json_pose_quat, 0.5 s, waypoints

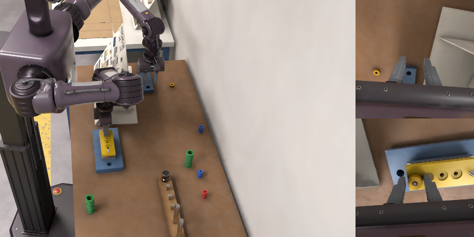R 241 62 80, 0 0 -100, 25 -97 0, 34. L 395 319 152, 0 -1 -100, -96 -28 0, 32. Base. Camera 526 -1164 1401, 1 71 -70, 99 8 8
{"right": {"position": [0.241, 0.062, 0.080], "rotation": [0.000, -0.992, -0.126, 0.002], "gripper": 0.034}, "left": {"position": [0.395, 0.319, 0.152], "rotation": [0.001, 0.800, -0.601, 0.002], "gripper": 0.032}, "base": [0.000, 0.000, 0.000]}

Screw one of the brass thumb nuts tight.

{"right": {"position": [0.240, 0.062, 0.080], "rotation": [-0.001, -0.928, -0.372, 0.002]}, "left": {"position": [0.394, 0.319, 0.151]}}
